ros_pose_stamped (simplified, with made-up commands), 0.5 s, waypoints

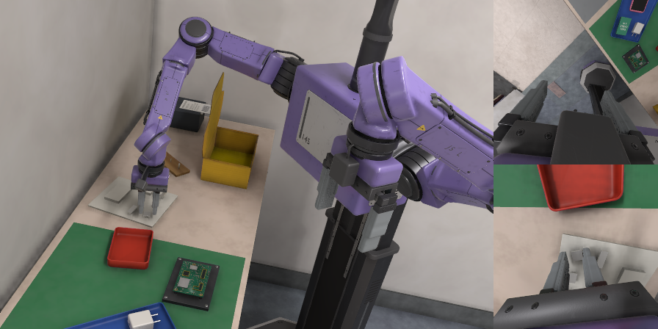R 463 -253 39, 0 1 -100, 90 -44 0, 26. L 427 402 475, 0 0 -100, 0 -100 0, 94. Base. Camera 922 831 918, -49 -70 -51, -86 49 15
right_pose: {position: {x: 0.4628, y: -0.2530, z: 0.0394}, orientation: {x: -0.848, y: -0.530, z: -0.001, w: 0.002}}
right_gripper: {position: 0.0260}
left_pose: {position: {x: 0.4269, y: 0.4016, z: 0.4755}, orientation: {x: 1.000, y: 0.000, z: 0.000, w: 0.000}}
left_gripper: {position: 0.0940}
base: {forward: 0.0000, left: 0.0000, turn_left: 0.000}

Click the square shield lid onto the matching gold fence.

right_pose: {position: {x: 0.4628, y: -0.2582, z: 0.0261}, orientation: {x: -0.848, y: -0.530, z: 0.001, w: 0.000}}
left_pose: {position: {x: 0.4273, y: 0.4028, z: 0.4747}, orientation: {x: 1.000, y: 0.000, z: 0.000, w: 0.000}}
